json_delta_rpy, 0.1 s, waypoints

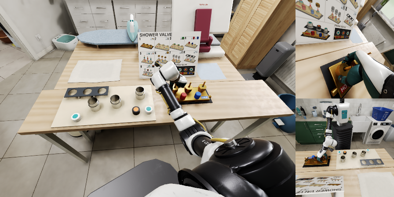R 473 -461 63, 1 1 -100, 20 -98 -1, 38, tips 16 20 124, 25 73 125, 6 73 125, -10 43 56, -22 42 51. Base. Camera 81 -41 630, 54 -32 -78, -48 -88 2

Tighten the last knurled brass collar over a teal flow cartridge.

{"arm": {"position": {"x": -1.1, "y": -0.7, "z": 0.6}, "rotation": {"roll": -0.6, "pitch": 0.3, "yaw": -33.0}, "grip": 0.25, "thumb": {"thumb_x": 0.0, "thumb_y": 8.9, "thumb_z": -2.0}, "index": {"index_x": -1.1, "index_y": -4.0, "index_z": -1.0}, "middle": {"middle_x": -0.5, "middle_y": -4.0, "middle_z": -1.0}, "ring": {"ring_x": -0.1, "ring_y": 0.3, "ring_z": -0.2}, "little": {"little_x": 0.7, "little_y": -0.9, "little_z": 0.7}}, "base": {"forward": 0.0, "left": 0.1, "turn_left": 0.0}}
